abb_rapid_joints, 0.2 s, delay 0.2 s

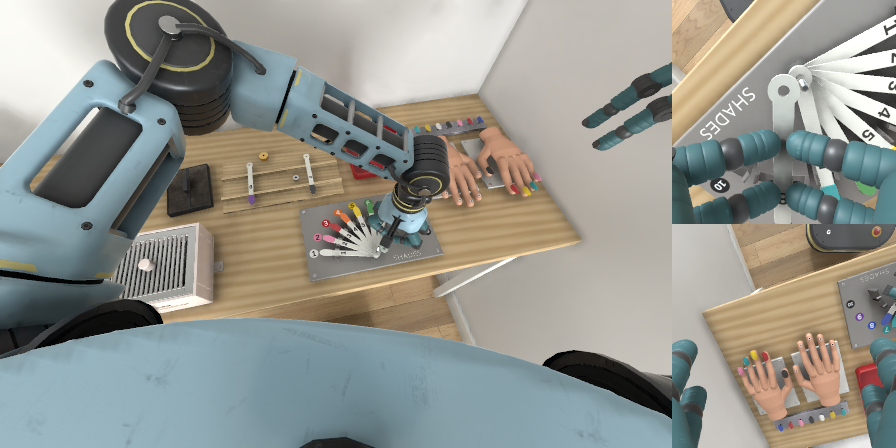R joints 3 132 11 108 -46 88 110, 385 -352 1163, 0 0 -100, 0 100 0, 112, tips 19 -66 131, 19 66 131, -19 66 131, -19 -66 131. L joints 102 -6 -116 91 -77 63 157, 360 -94 877, 0 0 -100, 42 91 0, 2, tips 19 9 108, 19 -10 109, -19 -10 109, -19 9 109. Torso joints 697. Base. Head 6 63. Camera 116 4 1377, 45 5 -89, 11 -99 0
T_ROB_R: MoveAbsJ [2.7,132.0,10.7,107.7,-46.1,88.4,110.1], vmax, fine, tool0;
T_ROB_R: g_MoveTo 111.7;
T_ROB_R: Set_thumb [18.6,-65.8,131.2];
T_ROB_R: Set_index [18.6,65.7,131.2];
T_ROB_R: Set_middle [-18.6,65.7,131.2];
T_ROB_R: Set_ring [-18.6,-65.7,131.2];
T_ROB_L: MoveAbsJ [101.8,-5.9,-115.8,91.0,-77.2,63.3,156.5], vmax, fine, tool0;
T_ROB_L: g_MoveTo 2.4;
T_ROB_L: Set_thumb [18.5,8.9,108.0];
T_ROB_L: Set_index [18.6,-9.7,108.6];
T_ROB_L: Set_middle [-18.6,-9.6,109.3];
T_ROB_L: Set_ring [-18.6,8.8,108.5];
Set_torso [697.3];
Set_base [0.0,0.0,0.0];
Set_head [6.1,62.9];

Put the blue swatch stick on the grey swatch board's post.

T_ROB_L: MoveAbsJ [102.0,-4.5,-116.2,92.0,-77.5,63.0,156.0], vmax, fine, tool0;
T_ROB_L: g_MoveTo 0.5;
T_ROB_L: Set_thumb [18.5,7.0,107.4];
T_ROB_L: Set_index [18.6,-6.4,106.3];
T_ROB_L: Set_middle [-18.6,-6.4,107.5];
T_ROB_L: Set_ring [-18.6,5.1,105.9];
